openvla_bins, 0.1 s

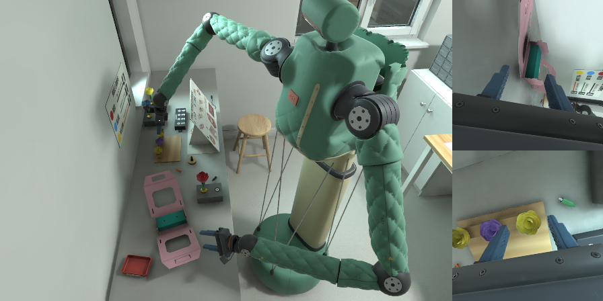R -399 -131 1797, -19 72 67, -6 -69 72, 65. L -92 384 1293, -88 3 47, -18 -94 -29, 60. Base. Camera 1244, -1 -72 -69

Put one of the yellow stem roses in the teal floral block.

128 131 131 128 127 129 151 128 128 128 128 128 128 138 128 128 128
